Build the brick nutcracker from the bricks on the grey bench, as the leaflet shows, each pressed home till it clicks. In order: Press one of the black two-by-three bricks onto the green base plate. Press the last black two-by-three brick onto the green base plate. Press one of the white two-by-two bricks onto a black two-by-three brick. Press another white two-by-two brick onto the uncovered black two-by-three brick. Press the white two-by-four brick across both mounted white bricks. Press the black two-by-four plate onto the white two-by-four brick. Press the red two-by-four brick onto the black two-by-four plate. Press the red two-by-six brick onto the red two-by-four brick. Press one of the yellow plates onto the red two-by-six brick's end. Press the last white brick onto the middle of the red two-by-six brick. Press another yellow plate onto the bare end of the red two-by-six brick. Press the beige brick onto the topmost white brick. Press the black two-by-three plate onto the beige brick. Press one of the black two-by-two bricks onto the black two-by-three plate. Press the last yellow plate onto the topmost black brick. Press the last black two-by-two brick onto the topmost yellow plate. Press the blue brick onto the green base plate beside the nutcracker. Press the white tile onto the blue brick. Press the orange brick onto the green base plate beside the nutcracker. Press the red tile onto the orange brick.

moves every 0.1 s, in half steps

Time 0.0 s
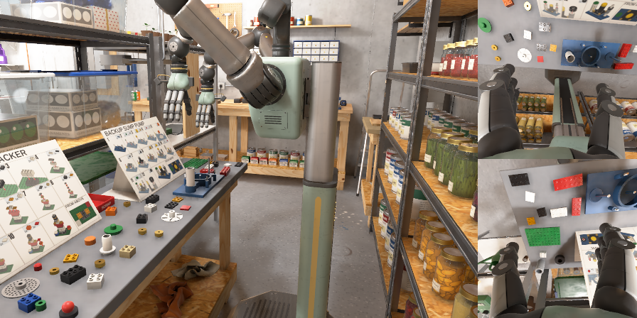C514 R463563679500600500473500404126t500425645i523574647m500574647r477574647e527462707 L447540576500600500526500596126t500576645i523426647m500426647r477426647e458453502

R502498498 L502498498
R502492498 L502494498
R502480498e496482498 L502480498e498482502
R502464498e496464498 L502464498e498464502
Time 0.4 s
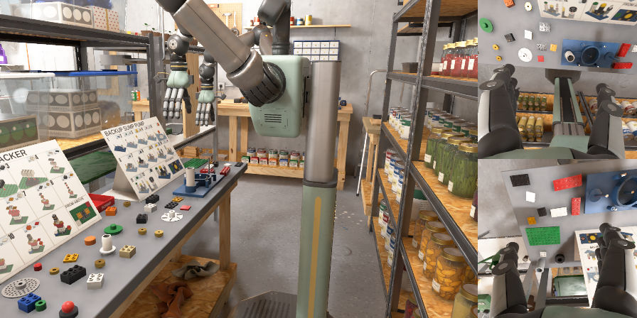C514 R463560679500600500473500404126t500425645i523574647m500574647r477574647e527461707 L447537576500600500527500596126t500576645i523426647m500426647r477426647e458451502

R502452498e498456498 L504452498e500456502
R504450498e500456498 L504450498e500458502
R502450498e498456498 L502452498e500458502
R502456498e496458498 L502458498e498460502
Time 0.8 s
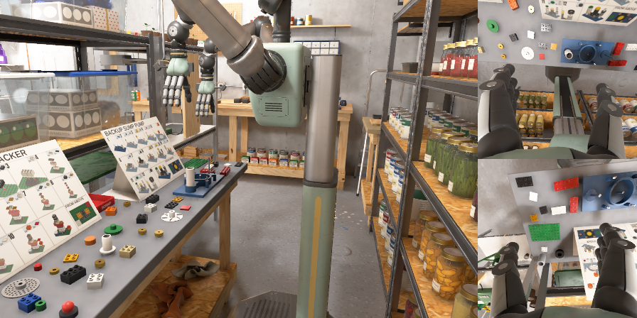C514 R463551679500600500473500404126t500425645i523574647m500574647r477574647e528451707 L447528576500600500527500596126t500576645i523426647m500426647r477426647e459441502

R502468498e492464501 L502468498e494464504
R502486500e490480503 Le492478505
hold
hold
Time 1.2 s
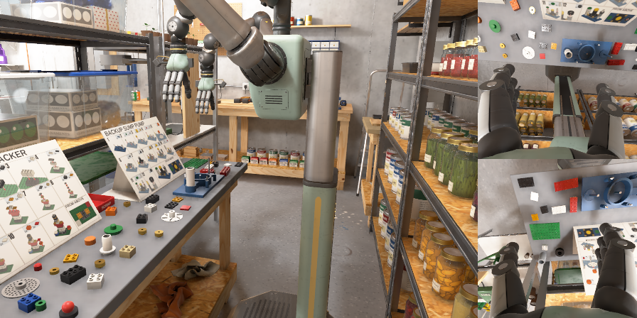C514 R463547679500600500473500404126t500425645i523574647m500574647r477574647e527446707 L447524576500600500526500596126t500576645i523426647m500426647r477426647e458436502

L502496498
L502496498
hold
L495498488500498500500
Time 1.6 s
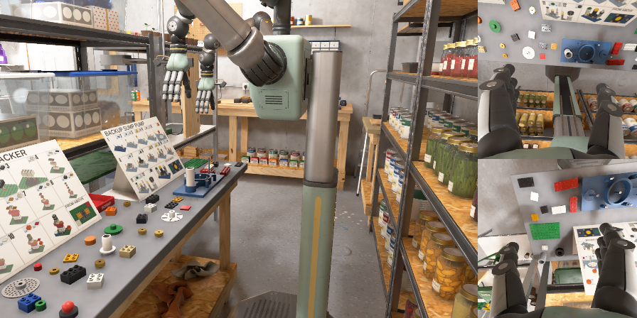C514 R463547679500600500473500404126t500425645i523574647m500574647r477574647e527446707 L447524576500600500526500596126t500576645i523426647m500426647r477426647e458436502

L486498475500494500500
L479498457500488500500
L472500444500484500500e515504459
L461500431500482500500e527498452
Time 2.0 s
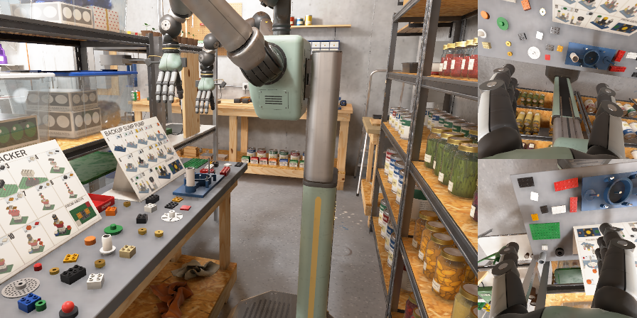C514 R463547679500600500473500404126t500425645i523574647m500574647r477574647e527446707 L441524566501600500517500599126t500576645i523426647m500426647r477426647e460437495

L454498417500478502500e524508444
L447498407500476502500e518520441
L443498404500474500500e516526443
L441498400500472500500e514526449
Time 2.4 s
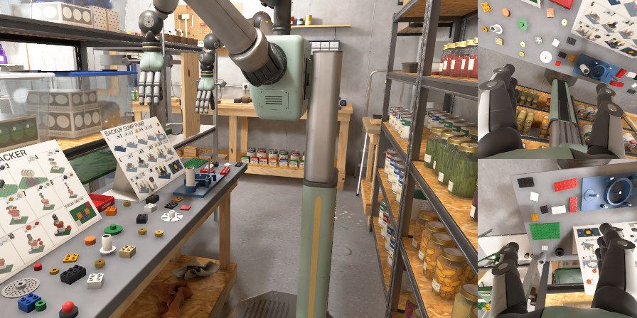C514 R463547679500600500473500404126t500425645i523574647m500574647r477574647e527446707 L429524545501600501498499600126t500576645i523426647m500426647r477426647e465441481

L441500402498472500500e513524457
L445498406498474502500e512522465
L450498413498476502500e508520473
L457498425498480502500e507510483
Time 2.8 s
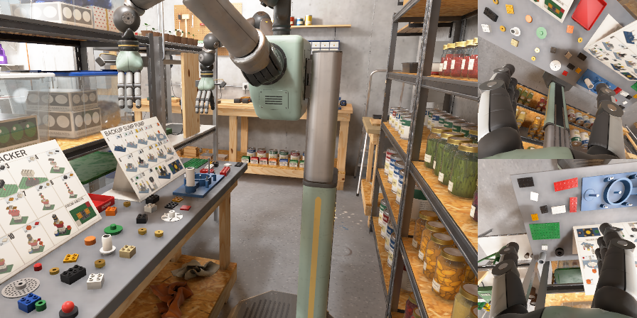C514 R463547679500600500473500404126t500425645i523574647m500574647r477574647e527446707 L417524525500600501479499598126t500576645i523426647m500426647r477426647e469447472

L466498438498484500500e506502494
L475496458498488500500e502498500
L484498471498492502500e500498502
L493498484498496502500e500498502
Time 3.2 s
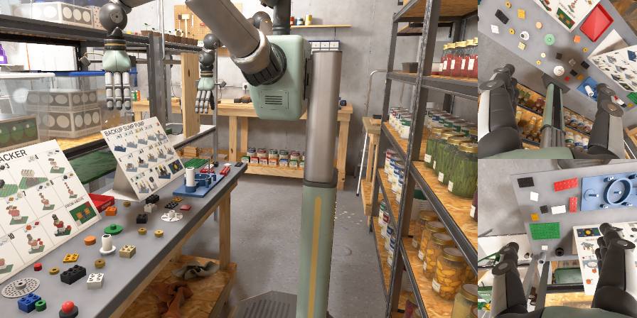C514 R463547679500600500473500404126t500425645i523574647m500574647r477574647e527446707 L412524516500600501471500596126t500576645i523426647m500426647r477426647e470447470

L497498492e498498504
L500498498500498500500
hold
hold
hold
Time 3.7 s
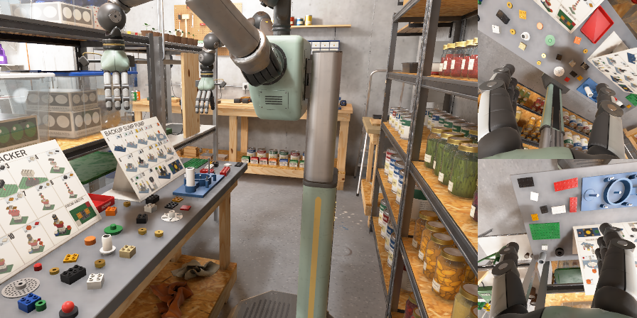C514 R463547679500600500473500404126t500425645i523574647m500574647r477574647e527446707 L411524515500600500470500595126t500576645i523426647m500426647r477426647e470447470

hold
L504498500
L506496500
hold
L504498500
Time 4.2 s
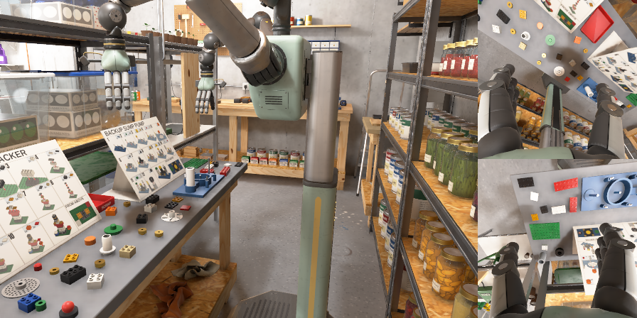C514 R463547679500600500473500404126t500425645i523574647m500574647r477574647e527446707 L412524515500600500470500595126t500576645i523426647m500426647r477426647e471447470

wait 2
Ri500502499r500502499
Ri500509496r500509496
Ri500514493r500514493
Ri500522487r500522487
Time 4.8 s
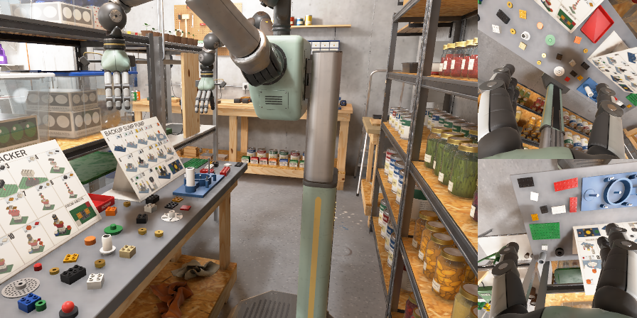C514 R463547679500600500473500404126t500425645i523584642m500574647r477584642e527446707 L412524515500600500470500595126t500576645i523426647m500426647r477426647e471447470

hold
Ri500513491r500513491
Ri500508493r500508493
hold
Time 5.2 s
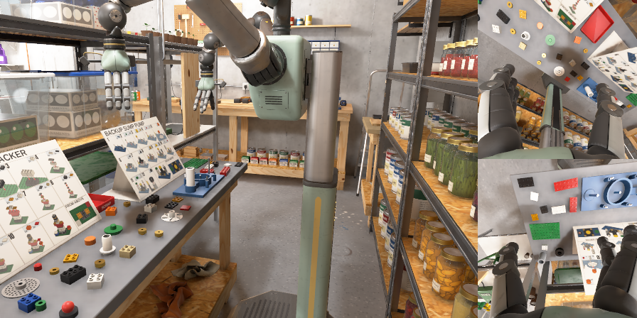C514 R463547679500600500473500404126t500424645i523600631m500574647r477600631e527446707 L412524515500600500470500595126t500576645i523426647m500426647r477426647e471447470

Ri500503497r500503497
Ri500502499r500502499
R504498502i500500501r500500501
R504496506i500500501r500500501
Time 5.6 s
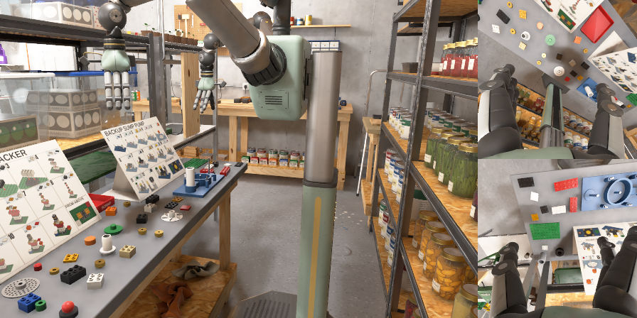C514 R463547679500600500473500404126t500424645i523603629m500574647r477603629e527446707 L412524515500600500470500595126t500576645i523426647m500426647r477426647e471447470

R507496510500502502500
R509494515
R511492519500504502500i500501499r500501499e516494501
R514492523500504504500i500502498r500502498e520492499
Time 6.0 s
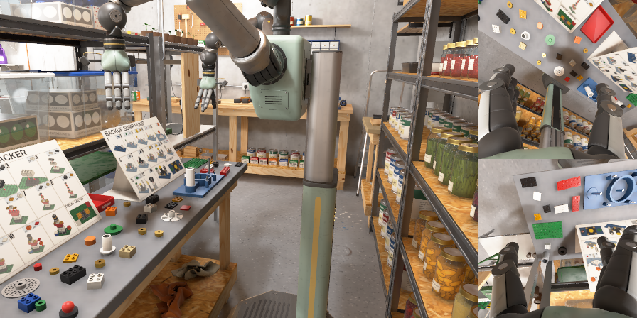C514 R465546683499600500471499404126t500424645i523601631m500574647r477601631e531446708 L412524515500600500470500595126t500576645i523426647m500426647r477426647e471447470

R516492525500504504500
R518492529500504504500
R520492533500506504500e533502508
R522492533498506504500e536500505
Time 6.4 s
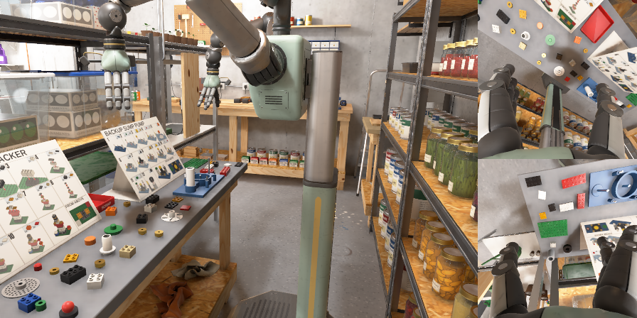C514 R468544689495600500468498405126t500424645i523601631m500574647r477601631e538446710 L412524515500600500470500595126t500576645i523426647m500426647r477426647e471447470

R524492532498506504500e541504507
R526494530498506506500e543508509
R528496528496506506500e545512509
R530498526496504506500e545516509
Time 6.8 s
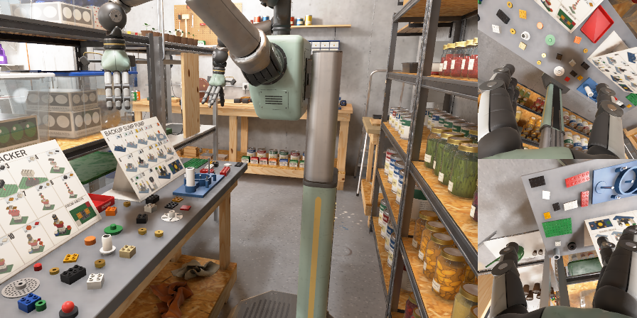C514 R473543696491600497464494407126t500424645i523601631m500574647r477601631e549449712 L412524515500600500470500595126t500576645i523426647m500426647r477426647e470447470

R530502524494504506500e545522511
R527506520492504507500e545526511
R527508514492502507500e543530511
R527512508492500507500e543536513
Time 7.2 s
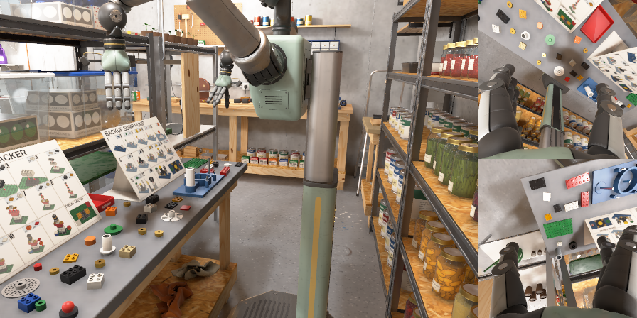C514 R479545700486599491462487408126t500424645i523601631m500574647r477601631e561455715 L412524515500600500470500595126t500576645i523426647m500426647r477426647e470447470

R522516500491500509500e539540511
R520518493489498509500
R515520487489494509500
R511524479487492509500e525550512
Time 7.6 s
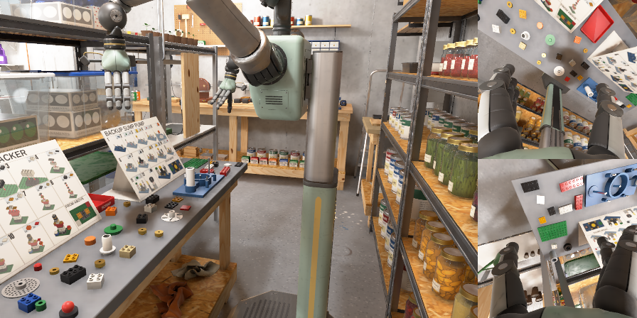C514 R482549698479596482466476409126t500424645i523601631m500574647r477601631e570465718 L412524515500600500470500595126t500576645i523426647m500426647r477426647e470447470

R504524472487490509500e517558515
R499524464487488509500e509564515
R495524456487486509500e505562516
R490522447487482511500e495568514
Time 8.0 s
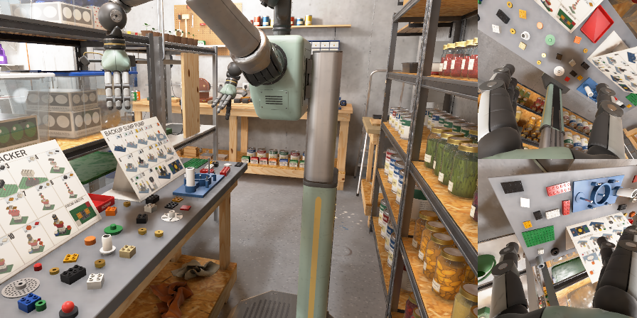C514 R481555690475592470478464409126t500424645i523601631m500574647r477601631e573478721 L412523515500600500470500595126t500576645i523426647m500426647r477426647e470447470

R486518441487480511500e489564515
R484516437489478511500e479562514
R481514431491474511500e469560514
R479510427491472513500e463554511
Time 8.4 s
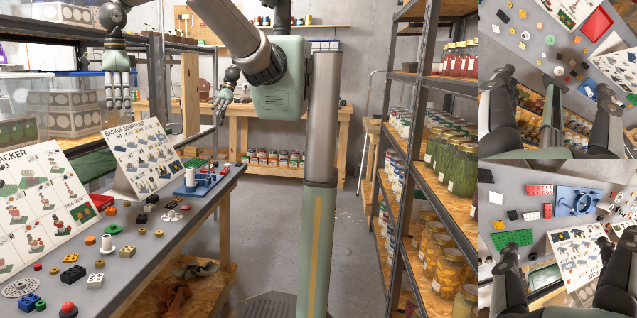C514 R477558675474587457498455411126t500424645i523601631m500574647r477601631e569491724 L412524515500600500470500595126t500576645i523426647m500426647r477426647e470447470

R481506427493470513500e459552511
R483502425495468512500e448542508 Le496498502
R483500425497466512500e442532508
R485498423499464512500e436522506
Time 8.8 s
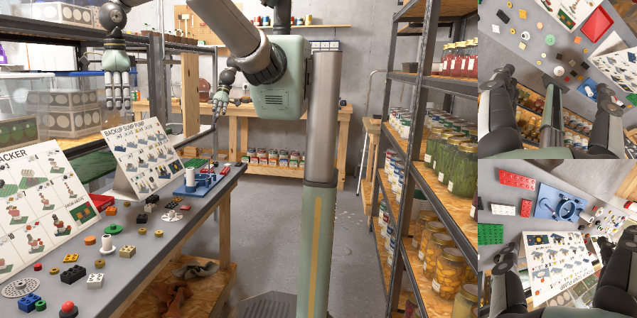C514 R473559659479583448524453415126t500424645i523601631m500574647r477601631e559500725 L412524515500600500470500595126t500576645i523426647m500426647r477426647e470447470

R489496427501464510500e430512505
R493496434505464510500e432506501
R498498440507464512500e436500499
R502498446509466509500e436490497
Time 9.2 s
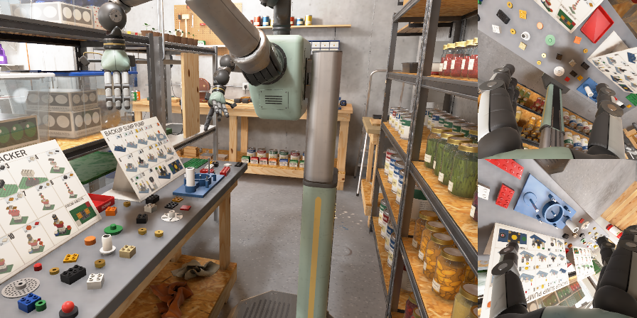C514 R472559646486583446547458422126t500424645i523601631m500574647r477601631e544501725 L412524515500600500470500595126t500576645i523426647m500426647r477426647e470447470

R505498454511466509500e434480497
R505498462513466509500e437476492
R508498467513468507500e441468492
R510502475515470507500e447464488
